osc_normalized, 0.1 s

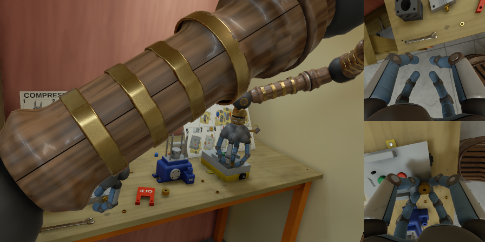R 575 -333 90, 0 -1 -100, -39 92 -1, 40, tips 0 -30 179, 30 0 179, 0 30 179, -30 0 179. L 531 346 164, 40 10 -91, 27 -96 2, 43, tips 0 31 178, 31 0 179, 0 -31 179, -31 0 179. Camera -85 634 601, 69 -66 -29, -66 -74 11

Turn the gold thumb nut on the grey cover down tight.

[0.002, -0.003, 0.004, -0.002, -0.001, 0.303, 0.59, 0.000, 0.000, 0.000, 0.000, 0.000, 0.000, 0.000, 0.000, 0.000, 0.000, 0.000, 0.000, 0.000, 0.000, 0.000, 0.000, 0.000, 0.000, 0.56, 0.000, 0.000, 0.000, 0.000, 0.000, 0.000, 0.000, 0.000, 0.000, 0.000, 0.000, 0.000]
